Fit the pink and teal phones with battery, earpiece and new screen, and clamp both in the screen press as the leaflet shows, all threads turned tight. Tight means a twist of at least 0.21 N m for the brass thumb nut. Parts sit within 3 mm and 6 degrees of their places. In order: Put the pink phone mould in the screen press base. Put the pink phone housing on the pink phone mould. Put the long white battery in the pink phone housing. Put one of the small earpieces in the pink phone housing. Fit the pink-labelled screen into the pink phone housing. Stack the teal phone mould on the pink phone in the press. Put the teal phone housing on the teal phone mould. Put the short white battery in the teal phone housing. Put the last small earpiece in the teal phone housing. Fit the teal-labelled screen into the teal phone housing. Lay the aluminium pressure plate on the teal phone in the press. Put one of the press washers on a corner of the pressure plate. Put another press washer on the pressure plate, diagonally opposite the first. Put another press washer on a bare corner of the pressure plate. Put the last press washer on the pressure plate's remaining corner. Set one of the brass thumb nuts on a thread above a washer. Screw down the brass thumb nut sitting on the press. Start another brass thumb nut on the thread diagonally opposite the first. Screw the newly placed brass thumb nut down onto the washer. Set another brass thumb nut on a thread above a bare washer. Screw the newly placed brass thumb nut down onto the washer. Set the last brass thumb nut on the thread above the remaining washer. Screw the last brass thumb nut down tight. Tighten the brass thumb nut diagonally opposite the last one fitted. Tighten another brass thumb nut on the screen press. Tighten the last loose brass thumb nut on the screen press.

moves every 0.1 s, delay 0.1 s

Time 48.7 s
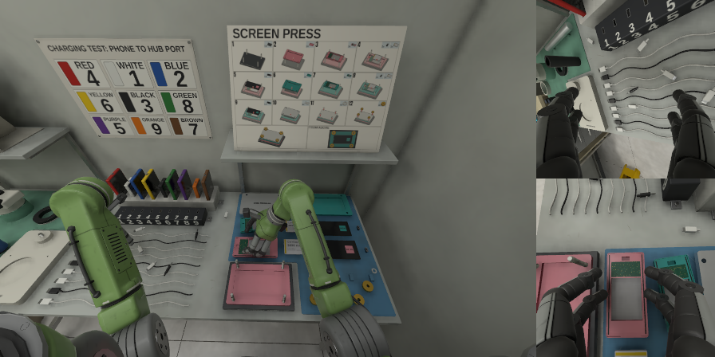C543 R486648334450587500502501600056t518462646i518534646m482534646r482466646e540621265 L377630328454586521581551471126t518574647i518426646m482426646r482574647e439619260

hold
hold
hold
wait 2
R500502499
R500505499501500500500
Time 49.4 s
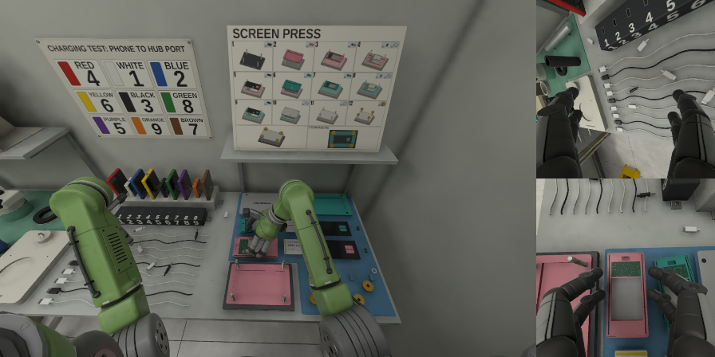C543 R485648334450587500502501600062t518461647i518539646m482539647r482461646e540621265 L377630328454586521581551471126t518574647i518426646m482426646r482574647e439619260

R501508499
R501509499
R500507499
R500505499
R501503499
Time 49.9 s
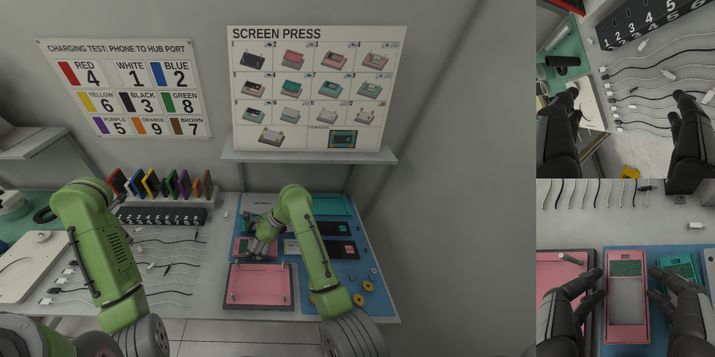C543 R485652334450587501502500600062t518461647i518539646m482539647r482461646e540623264 L377630328454586521581551471126t518574647i518426646m482426646r482574647e439619260

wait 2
Rm500500499
Rt500503500i500497500m500497499r500503500
Rt500505500i500495500m500495500r500505500
Rt500505500m500495500
Rt500505500i500495500m500495500r500505500
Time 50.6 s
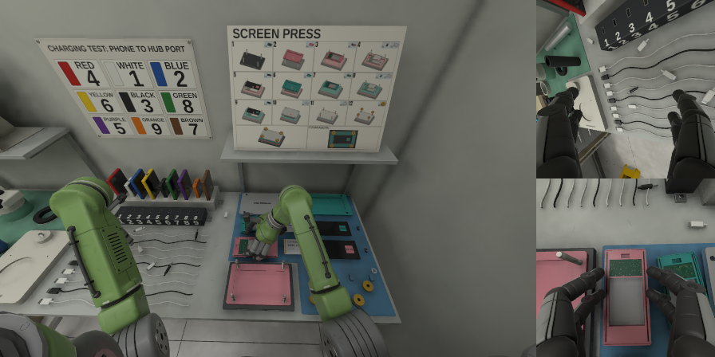C543 R485652334450587501502500600055t518465647i518536646m482537647r482463647e540624264 L377630328454586521581551471126t518574647i518426646m482426646r482574647e439619260

Rt500504500i500495500m500495500r500505500
Rm500499500r500505500
Ri500498500m500498500r500502500
Rt500506498i500491498m500489498r500511498
Rt500512497i500482496m500480496r500520496
Rt500516495i500478493m500473493r500526493
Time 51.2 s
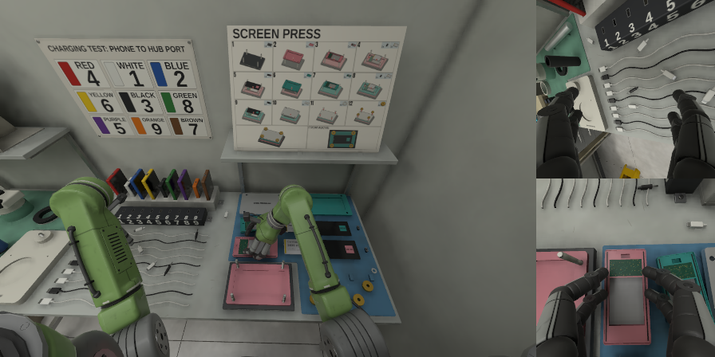C543 R485652334450587501502500600040t518472646i518528646m482536647r482465647e540623264 L377630328454586521581551471126t518574647i518426646m482426646r482574647e439619260

Rt500495502i500507502m500495500r500505500
Rm500494500r500506500
Rm500493500
R500500499m500492500r500508500
R500497499i500502500m500491499
